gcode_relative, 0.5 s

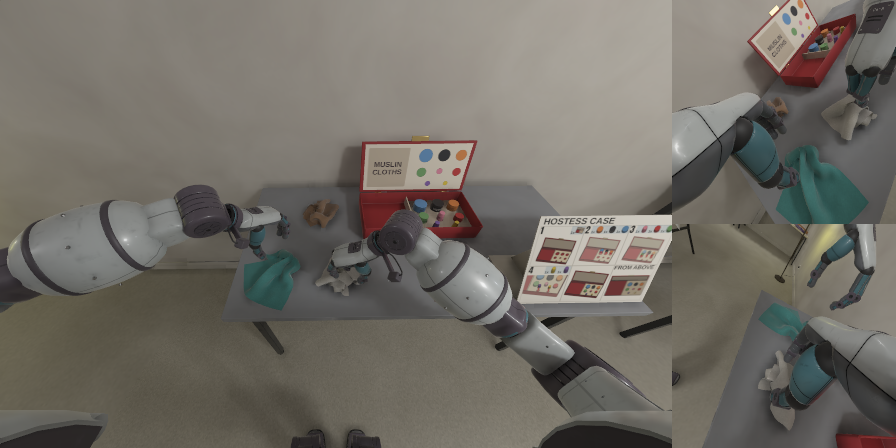R 469 -36 113, 1 -2 -100, 23 97 -2, 35, tips 21 20 153, 21 96 155, 9 55 92. L 536 190 193, 1 0 -100, -85 53 -1, 70, tips 21 -13 153, 30 -103 154, 6 -103 154. Base. Head 0 48. Camera 128 0 731, 67 0 -74, 0 -100 0

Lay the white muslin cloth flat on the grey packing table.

T1 G91 G1 X0.1 Y12.2 Z-28.5 A-0.2 B0.0 C4.9 S35.2
T2 G91 G1 X-5.7 Y8.7 Z-0.4 A0.1 B0.4 C-1.7 S70.1
